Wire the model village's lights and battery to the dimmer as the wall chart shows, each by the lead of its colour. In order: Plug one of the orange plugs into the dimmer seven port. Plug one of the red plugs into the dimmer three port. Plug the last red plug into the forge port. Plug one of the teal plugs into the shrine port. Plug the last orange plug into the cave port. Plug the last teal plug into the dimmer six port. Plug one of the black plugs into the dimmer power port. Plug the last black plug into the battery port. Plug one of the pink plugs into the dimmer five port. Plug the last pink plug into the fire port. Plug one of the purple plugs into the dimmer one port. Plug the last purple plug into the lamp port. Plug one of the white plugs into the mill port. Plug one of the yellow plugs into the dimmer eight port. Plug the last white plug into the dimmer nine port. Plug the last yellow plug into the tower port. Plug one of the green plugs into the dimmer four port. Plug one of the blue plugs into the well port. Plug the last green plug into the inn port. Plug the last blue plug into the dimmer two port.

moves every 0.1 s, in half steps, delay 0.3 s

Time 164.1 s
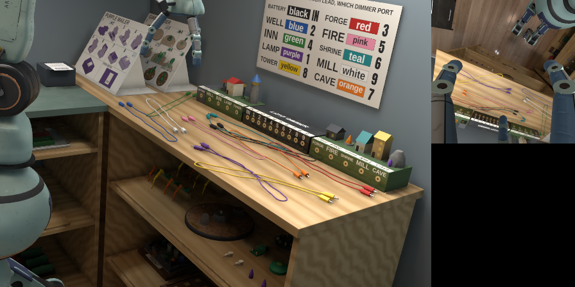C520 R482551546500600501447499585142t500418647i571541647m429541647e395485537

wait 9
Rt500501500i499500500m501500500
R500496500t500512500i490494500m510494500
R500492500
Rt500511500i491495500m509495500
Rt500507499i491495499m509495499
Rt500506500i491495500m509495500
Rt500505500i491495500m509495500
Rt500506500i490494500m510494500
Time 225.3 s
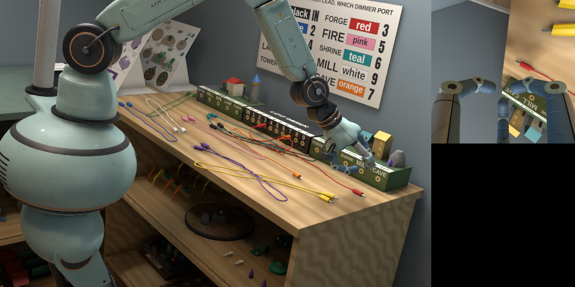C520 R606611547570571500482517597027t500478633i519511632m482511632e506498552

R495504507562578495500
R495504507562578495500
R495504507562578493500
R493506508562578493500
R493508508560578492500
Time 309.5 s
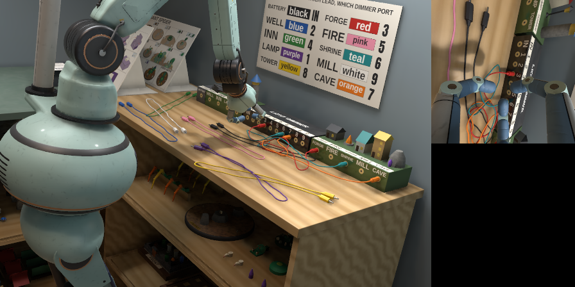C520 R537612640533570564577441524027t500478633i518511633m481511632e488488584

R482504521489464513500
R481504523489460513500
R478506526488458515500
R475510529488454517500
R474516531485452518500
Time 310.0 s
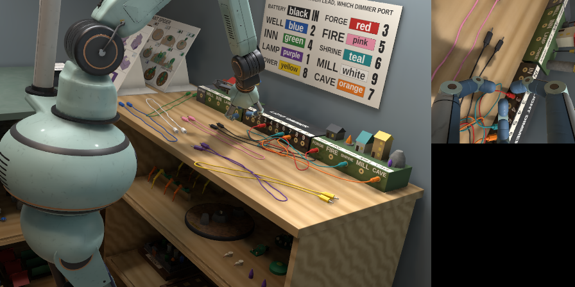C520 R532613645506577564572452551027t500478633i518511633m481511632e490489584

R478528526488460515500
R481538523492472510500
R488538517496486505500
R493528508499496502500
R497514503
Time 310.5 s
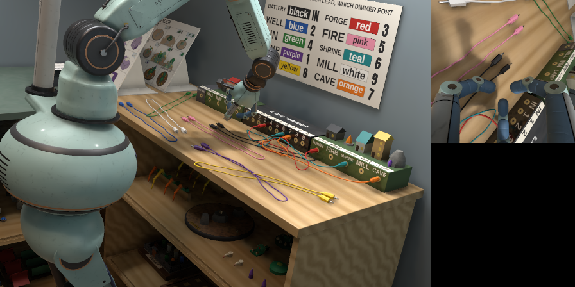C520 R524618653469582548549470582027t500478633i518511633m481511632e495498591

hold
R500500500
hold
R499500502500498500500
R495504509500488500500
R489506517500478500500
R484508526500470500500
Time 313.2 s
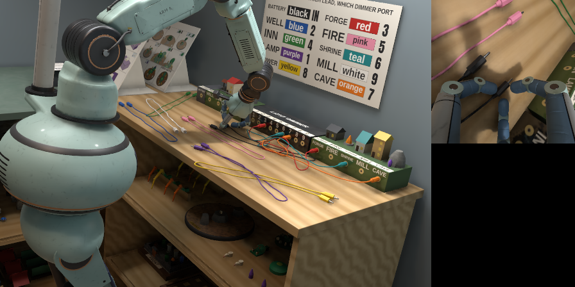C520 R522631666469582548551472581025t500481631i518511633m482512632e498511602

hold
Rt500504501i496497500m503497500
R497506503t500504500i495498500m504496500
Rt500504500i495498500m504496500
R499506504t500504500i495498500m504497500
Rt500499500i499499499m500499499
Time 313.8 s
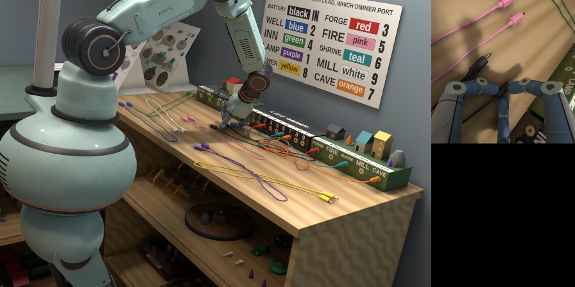C520 R521631666469582547550472582018t500484632i515508633m485510633e498511602

Rt500501498i497498497m503498497
Rt500502497i496497496m504497496
R497498501t500502498i496497497
R498488499i497498499
R500478500t500503498m504496497
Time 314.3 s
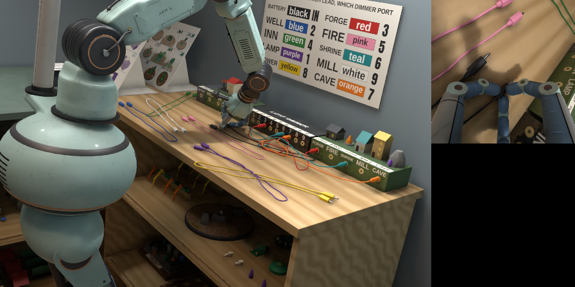C520 R521631666469582548550471581013t500486632i512507632m487508632e498511602

R500474500i501501502m503496498
R500472500
R500476500
R500486500
hold
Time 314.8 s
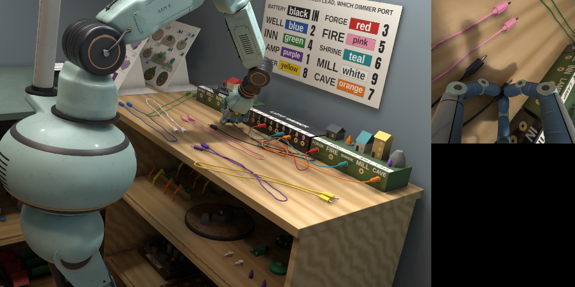C520 R521627666469582548550471582010t500486632i509505630m488508632e496509601

hold
hold
R507488498
R513476498500504500500
R516470497503516499500
R514474497504530499500
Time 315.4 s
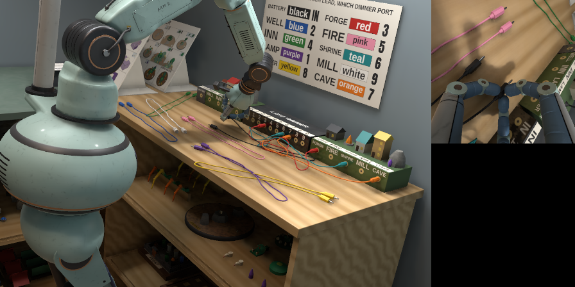C520 R521624666469582548550471582011t500486632i510506631m488508632e495506600

R507482498505546498500m503495497
R501494498507556498500
R498502499507556498500
R501504498505554498500t500504497i500499500m504494496
R501502498504548499500t500505497i499498500
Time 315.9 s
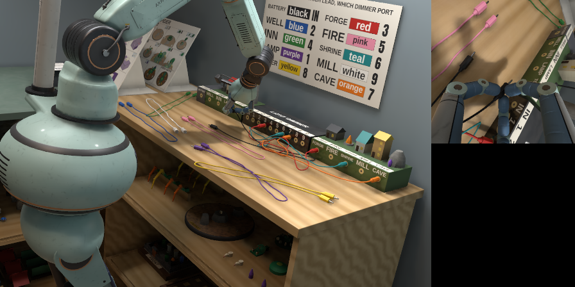C520 R525617666481581556566469568011t500486632i510506631m488508632e492499597

R498500499504542499500m505494496
R500500500505538498500i500499500m504494496
R500502500504536499500t500504498i501501501m503495497
R500500500504536499500
R501498503505536498500
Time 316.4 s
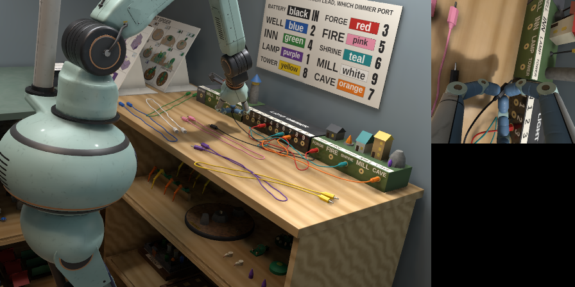C520 R526617666510578562589466529010t500486632i510505632m488507632e486493597

R502500501505536498500t500504497
R500502500503536499500
R502500501503536499500
R502500501504538499500i499499500m504495496
R502502501504540499500i500499500
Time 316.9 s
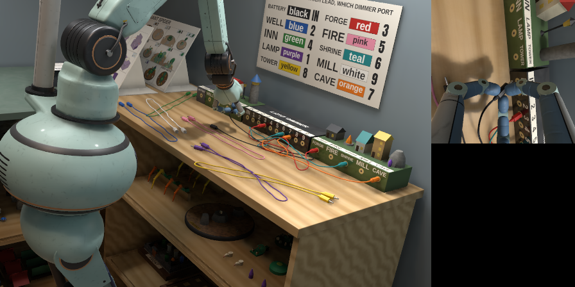C520 R526618666531575559593464496011t500486632i511506632m487508632e481492600

R501502503505542498500i499499499
R505506504505540498500t500505497i498499499m505494496
R510514508503532499500
R519526513500520500500t500505496
R525532518t500504497i500501500m504495496
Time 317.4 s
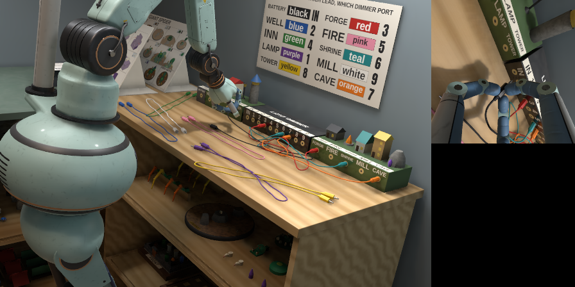C520 R527618666550573547586465462011t500486632i511505632m487508632e475492606

R522528515m503495497
R516520510503502499500m504495497
R506508506
R501502503500500500500
hold
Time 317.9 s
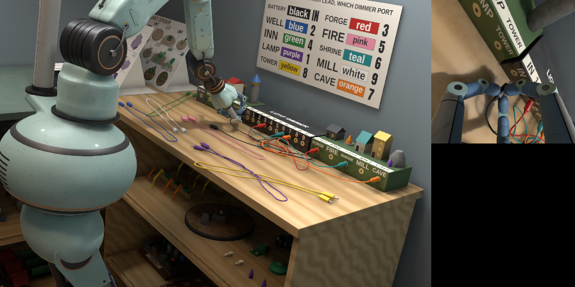C520 R531624669557572539579465449010t500486632i510505632m487508632e477499613

hold
R505500504500496500500
R509502510500494500500
R509502510
R508500507
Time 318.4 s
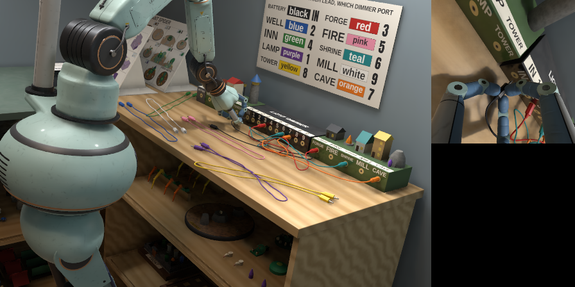C520 R533625670558572539578465449011t500486632i510506632m487508632e477501613

R506498506
R505500504503500499500
R504500501507500492500
R502498501511502483500
R499498502514502479500t500502499i498499499m503497498
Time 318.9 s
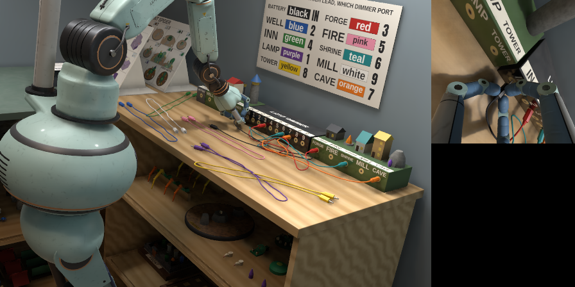C520 R535625672556572540580465451011t500486632i510506632m487508632e479502613

R499498502514502479500i499499499m502497498
R500496500514502479500
R500498500513502481500m503497498
R500500500509502488500
R500500500504502495500m503497498
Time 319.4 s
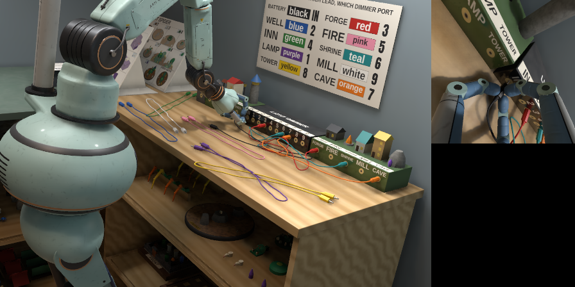C520 R535625672565561545575460447011t500486632i510506631m487507632e479505616

hold
hold
Ri499500500m504498498
R501500503i498499499
R503500503t500503498m504497497
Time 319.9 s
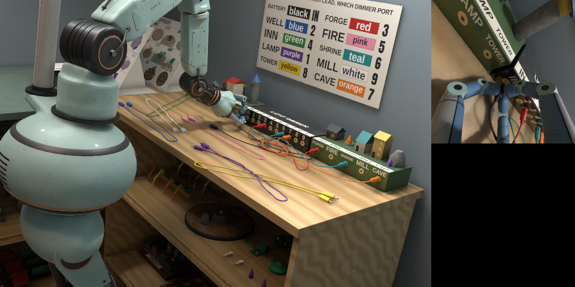C520 R535624672572550549569457442010t500486632i509505631m487508632e479509619

R505502504t500504498m504496497
R508502503i498499499m505496497
Rt500505498i498499498m506495496
R505500504i497498498m507495496
R507502505t500506497i497498498m508494495
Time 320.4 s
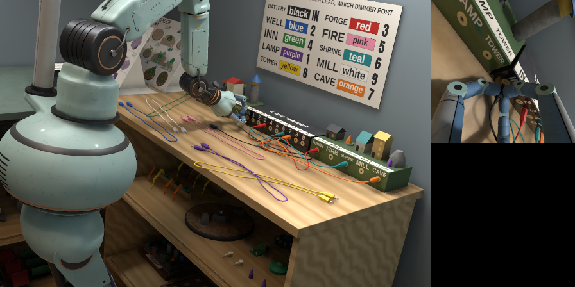C520 R536624673572550549569457442009t500486632i508504630m488508632e479509619

R505502504t500507496i496498497m509493494
hold
Ri497498498
hold
hold
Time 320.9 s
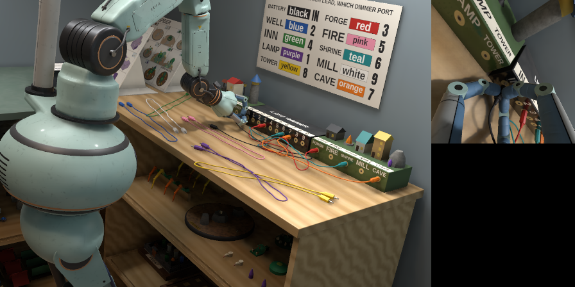C520 R536624673572550549569457442007t500487632i506503628m488508632e479509619

hold
hold
R505502504
R507502505
R507502505
R505502504
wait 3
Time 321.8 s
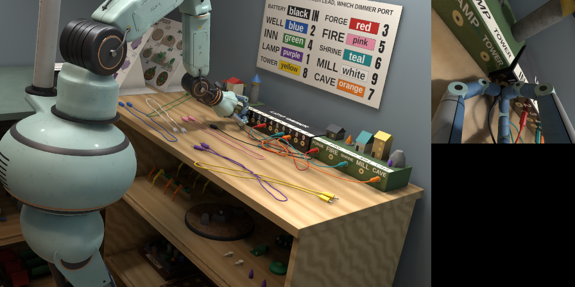C520 R537624673572550549569457442007t500487632i506503628m488509632e479510619

hold
Rt500503498i499499500m505496497
R502500501t500501500i499500500m501500500
Rt500498500i502501500m498501500
Rt500497500
Ri503501500m498501500
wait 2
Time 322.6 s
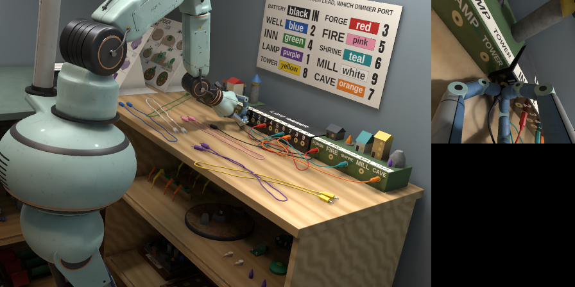C520 R537624674572550549569457442007t500486632i505503628m488509633e479510619

R496500499i503502502m500499500
R488500491i504503503
R482500485i505503503
R483502488500496500500i503502502m500499500
R490502492500492500500
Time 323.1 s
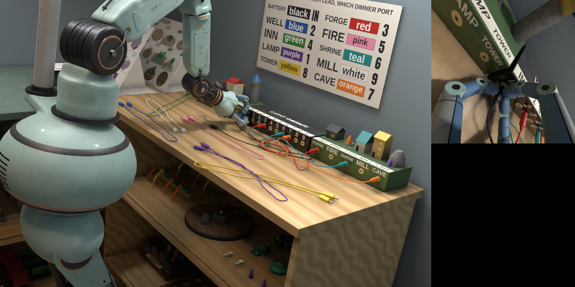C520 R537624674572550549569457442013t500484632i508504628m486510633e479510619

R496502494500494500500i501501501
Ri501501501
hold
Rt500505500i497498501m504497500
hold
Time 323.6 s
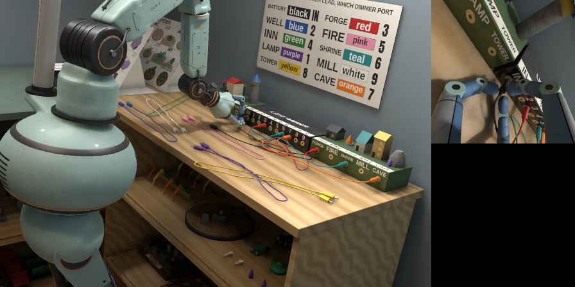C520 R534625671570550551571457445016t500484632i513507631m486509633e479509618

Rm504497500
Rt500504500i496498500m504497500
Rt500504500i496498500m504497500
Rt500504500i496498500m505497500
Rt500499500i496497500m500500499
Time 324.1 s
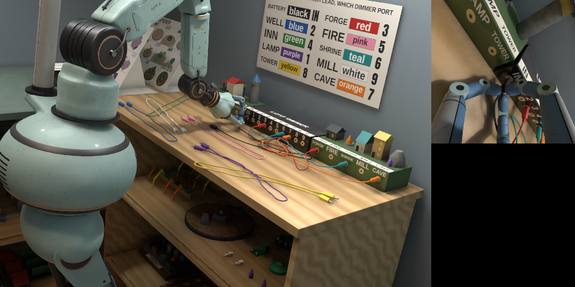C520 R534625671570550551571457445008t500488632i510506633m490506633e480509618

R501500503t500502498i497498498m504498497
Rt500505497i495497496m507496495
Rt500506497i494497495m508495495
Rt500507496m509495494
R507500505i493496495
